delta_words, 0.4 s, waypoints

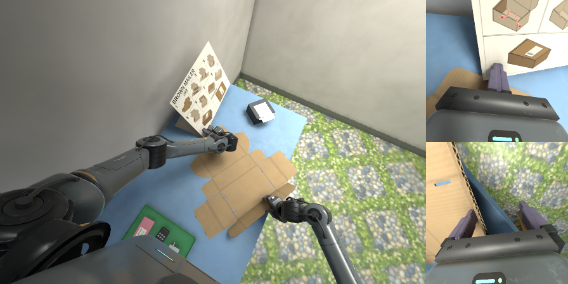R 291 862 -8, -3 100 6, 54 7 -84, 94. L -44 835 394, -60 56 57, 68 -1 73, 0. Base. Camera 1673, 0 93 36, 100 0 0

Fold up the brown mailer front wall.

R right 9 down 12 near 17 tipnear 4 cw 1 tipright 2 L left 18 down 8 away 6 ccw 1 open 1
